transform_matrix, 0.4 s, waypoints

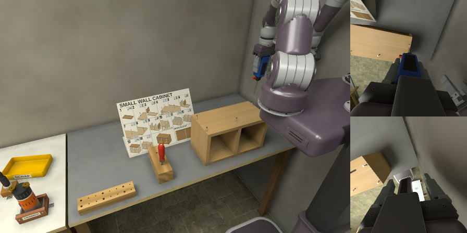R 381 -275 1178, -1 0 -100, -20 -98 0, 80. L 452 -77 1225, 0 1 -100, 1 -100 -1, 46. Base. Camera -353 691 1659, 77 -29 -57, -37 -93 -2
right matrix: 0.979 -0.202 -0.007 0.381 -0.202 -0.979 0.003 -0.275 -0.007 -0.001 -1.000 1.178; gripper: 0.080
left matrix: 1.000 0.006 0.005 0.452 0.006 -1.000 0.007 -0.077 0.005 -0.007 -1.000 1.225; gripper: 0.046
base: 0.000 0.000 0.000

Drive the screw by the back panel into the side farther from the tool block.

left matrix: 1.000 0.006 0.005 0.452 0.006 -1.000 0.007 -0.077 0.005 -0.007 -1.000 1.213; gripper: 0.036
